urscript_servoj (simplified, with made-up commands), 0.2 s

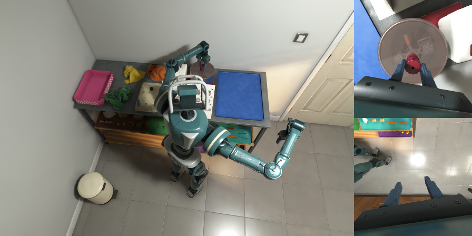R joints 86 80 -73 93 -89 103 -37, 408 -486 283, -1 1 -100, 76 -65 -1, 60. L joints 90 40 -83 53 86 -95 -163, 596 367 238, 0 0 -100, -7 100 0, 38. Torso joints 496. Base. Camera -463 -465 1578, 35 40 -85, 71 -71 -4
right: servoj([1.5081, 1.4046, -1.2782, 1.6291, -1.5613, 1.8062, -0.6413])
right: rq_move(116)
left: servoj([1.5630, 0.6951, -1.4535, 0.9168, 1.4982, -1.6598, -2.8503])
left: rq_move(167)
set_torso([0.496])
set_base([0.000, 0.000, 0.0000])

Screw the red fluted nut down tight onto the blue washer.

right: servoj([1.5085, 1.4020, -1.2781, 1.6272, -1.5618, 1.8071, -0.6407])
left: servoj([1.5613, 0.6874, -1.4566, 0.9046, 1.4937, -1.6597, -2.8629])
left: rq_move(254)
set_base([0.000, 0.000, -0.0002])
